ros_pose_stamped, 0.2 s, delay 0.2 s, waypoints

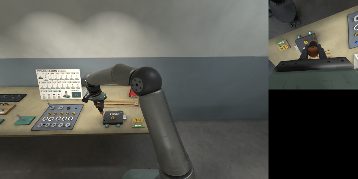R 461 393 209, -4 0 -100, 21 98 -1, 31. Camera 17 150 750, 76 1 -65, 1 -100 0
pose: {position: {x: 0.4609, y: 0.3931, z: 0.2085}, orientation: {x: -0.108, y: -0.994, z: 0.004, w: 0.020}}
gripper: {position: 0.0311}

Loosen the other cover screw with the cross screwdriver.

pose: {position: {x: 0.4605, y: 0.3950, z: 0.2036}, orientation: {x: 0.370, y: -0.929, z: 0.011, w: 0.019}}
gripper: {position: 0.0227}
